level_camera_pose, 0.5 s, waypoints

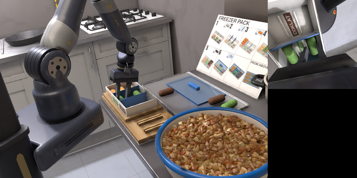R -124 527 1050, -24 97 -11, -88 -26 -39, 32. Base. Camera 1347, -6 43 90, 99 14 0
R469632512476597489412474461032 B500500500

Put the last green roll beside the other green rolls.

R473624512477597490412475461032
